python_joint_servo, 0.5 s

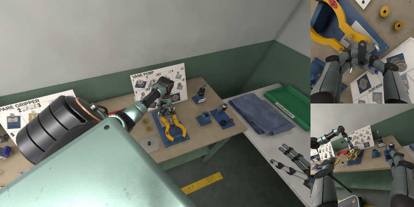R joints 32 18 50 96 -91 12, 600 -176 1147, 16 97 -16, 92 -21 -33, 126, tips 0 -75 146, 12 74 147, -12 74 147. L joints 19 21 76 23 -95 -79, 514 382 989, 1 -5 -100, -27 96 -5, 11, tips 0 14 145, 12 -15 146, -12 -14 146. Torso joints 945. Base. Head 46 51. Camera 108 55 1701, 44 45 -77, 72 -70 0
right.servo_j([0.557, 0.311, 0.871, 1.675, -1.587, 0.212])
right.gripper.move(0.126)
right.move_thumb(0.000, -0.075, 0.146)
right.move_index(0.012, 0.074, 0.147)
right.move_middle(-0.012, 0.074, 0.147)
left.servo_j([0.324, 0.374, 1.331, 0.406, -1.659, -1.381])
left.gripper.move(0.011)
left.move_thumb(0.000, 0.014, 0.145)
left.move_index(0.012, -0.015, 0.146)
left.move_middle(-0.012, -0.014, 0.146)
torso.move(0.945)
base.move(0.000, 0.000, 0.000)
head.move(0.799, 0.883)

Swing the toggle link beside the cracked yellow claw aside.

right.servo_j([0.556, 0.310, 0.872, 1.675, -1.586, 0.213])
left.servo_j([0.289, 0.265, 1.402, 0.285, -1.657, -0.581])
left.gripper.move(0.000)
left.move_thumb(0.000, -0.019, 0.124)
left.move_index(0.012, 0.012, 0.133)
left.move_middle(-0.012, 0.013, 0.133)
